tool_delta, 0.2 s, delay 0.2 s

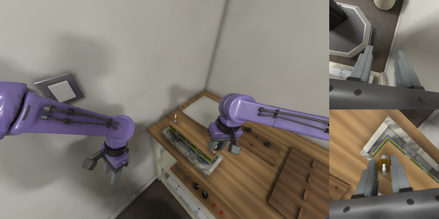R 203 447 264, 0 100 -1, -100 0 -4, 25. L -193 484 172, -27 91 -30, -74 0 67, 39. Base. Head -3 43. Camera 1446, 0 68 73, 100 0 0

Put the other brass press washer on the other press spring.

R500500498500500500512 B500500500
